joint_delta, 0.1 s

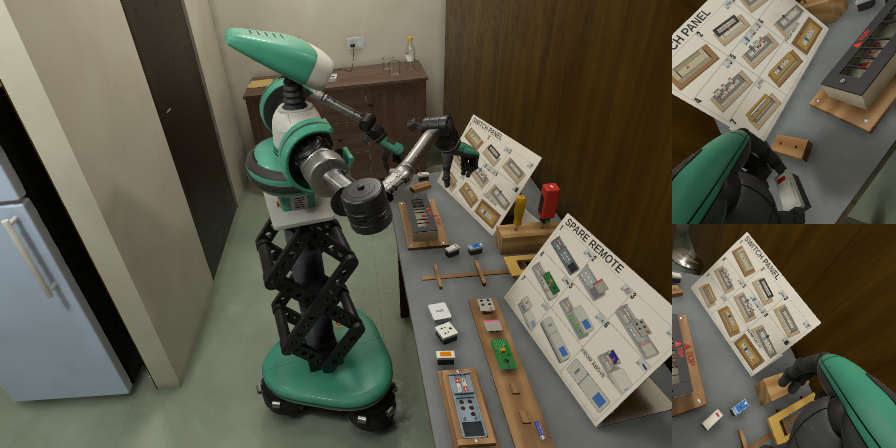R joints 120 87 -106 130 -94 63 -158, 412 -252 317, 1 0 -100, 91 41 1, 66, tips 16 6 125, 23 87 126, 6 87 126, -10 40 66, -21 39 60. L joints 90 82 -117 116 69 -26 9, 418 277 84, 1 0 -100, -83 56 -1, 25, tips 15 -19 124, 14 -73 125, 7 -45 63, -10 -42 56, -22 -42 51. Torso joints 325. Base. Camera -162 -1321 993, 16 81 -56, 96 -26 -10

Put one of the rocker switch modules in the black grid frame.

R500499500499500499499501t500500500i500500500m500500500r500500500l500500500 L489459535555346435725485t502472492i505528491m500500500r500500500l500500500 B500500500
